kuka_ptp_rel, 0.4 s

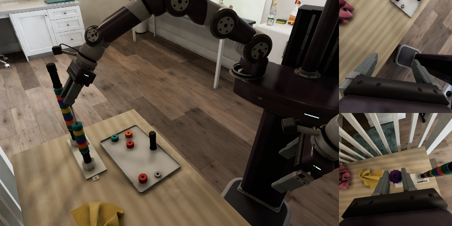R joints 43 56 -5 68 35 28 129, 581 -597 356, 60 -19 -78, -31 -95 -1, 33. L joints -6 31 -3 117 38 41 77, 421 60 327, -5 -40 -92, -98 -16 12, 94. Torso joints 813. Base. Camera 873 60 763, -63 -49 -60, -61 79 0

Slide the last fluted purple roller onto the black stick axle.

R: PTP_REL {A1 -0.25, A2 1.28, A3 -0.03, A4 -1.07, A5 -1.30, A6 0.11, A7 1.23}
R: GRIP(0.0)
L: PTP_REL {A1 -0.02, A2 0.04, A3 -0.01, A4 -0.05, A5 -0.02, A6 0.02, A7 0.05}
